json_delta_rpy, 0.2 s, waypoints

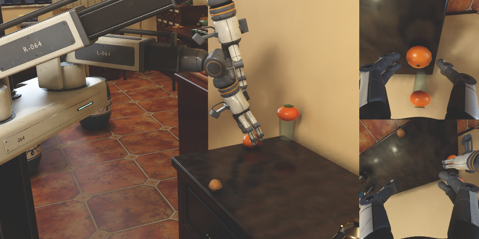R 650 52 266, 23 10 -97, -39 92 0, 81, tips 0 -50 145, 12 48 147, -12 49 147. L 636 249 45, 35 24 -91, -61 79 -3, 74, tips 0 45 146, 12 -46 146, -12 -46 146. Camera 903 -950 522, -36 87 -33, 93 37 -2

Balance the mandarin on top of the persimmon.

{"right": {"position": {"x": -0.1, "y": -0.1, "z": 0.1}, "thumb": {"thumb_x": 0.0, "thumb_y": -0.2, "thumb_z": 0.0}, "index": {"index_x": 0.0, "index_y": 0.3, "index_z": 0.0}, "middle": {"middle_x": 0.0, "middle_y": 0.7, "middle_z": 0.0}}, "left": {"position": {"x": 3.7, "y": 3.6, "z": -17.0}, "rotation": {"roll": 0.0, "pitch": -0.1, "yaw": 0.0}, "grip": 0.57, "thumb": {"thumb_x": 0.0, "thumb_y": -0.9, "thumb_z": 0.0}, "index": {"index_x": 0.0, "index_y": 3.1, "index_z": 0.0}, "middle": {"middle_x": 0.0, "middle_y": 2.6, "middle_z": 0.0}}}
